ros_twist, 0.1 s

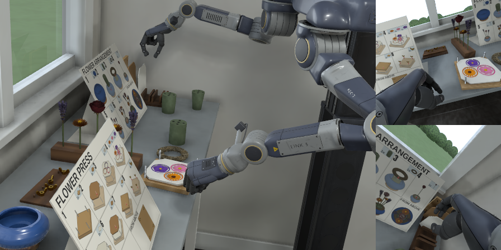R 484 -572 235, 9 -3 -100, 96 -28 10, 22, tips 15 28 124, 24 66 125, 6 65 125, -10 40 66, -22 39 60. L 360 233 72, 4 -40 -92, -100 6 -7, 0, tips 14 -38 125, 16 -55 126, 6 -43 74, -10 -40 66, -22 -39 60. Base. Camera 534 1426 730, -10 -92 -37, -99 8 9

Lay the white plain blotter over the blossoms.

right_twist: {linear: {x: 0.062, y: -0.197, z: -0.088}, angular: {x: -0.06, y: -0.19, z: 0.11}}
right_gripper: {position: 0.022}
right_thumb: {thumb_x: 0.000, thumb_y: 0.000, thumb_z: 0.000}
right_index: {index_x: 0.000, index_y: 0.000, index_z: 0.000}
right_middle: {middle_x: 0.000, middle_y: 0.000, middle_z: 0.000}
right_ring: {ring_x: 0.000, ring_y: 0.000, ring_z: 0.000}
right_little: {little_x: 0.000, little_y: 0.000, little_z: 0.000}
left_twist: {linear: {x: 0.000, y: 0.000, z: 0.000}, angular: {x: 0.00, y: 0.00, z: 0.00}}
left_gripper: {position: 0.000}
left_thumb: {thumb_x: 0.000, thumb_y: 0.000, thumb_z: 0.000}
left_index: {index_x: 0.000, index_y: 0.000, index_z: 0.000}
left_middle: {middle_x: 0.000, middle_y: 0.000, middle_z: 0.000}
left_ring: {ring_x: 0.000, ring_y: 0.000, ring_z: 0.000}
left_little: {little_x: 0.000, little_y: 0.000, little_z: 0.000}
cmd_vel: {linear: {x: 0.000, y: 0.000}, angular: {z: 0.00}}
